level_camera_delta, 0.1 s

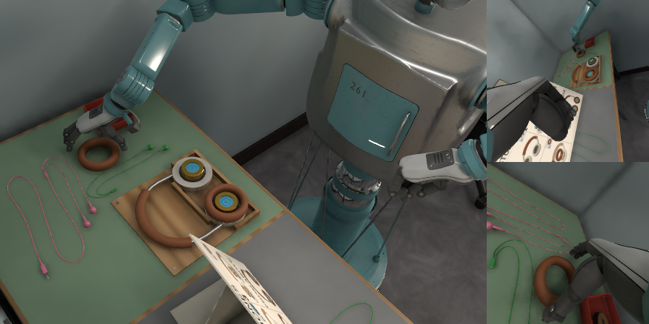R -273 937 824, 0 100 0, -100 0 -8, 96, tips 15 -19 119, 21 113 120, 4 113 121. L 357 661 512, 0 100 0, 99 0 -14, 0, tips 21 -44 80, 18 -45 123, 6 -44 75. Base. Camera 969, 8 75 65, 99 -10 0

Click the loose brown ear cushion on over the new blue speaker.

R500514500500500500500t500500500i500500500m500500500 L500500500t500499501i499498500m500500500 B500500500
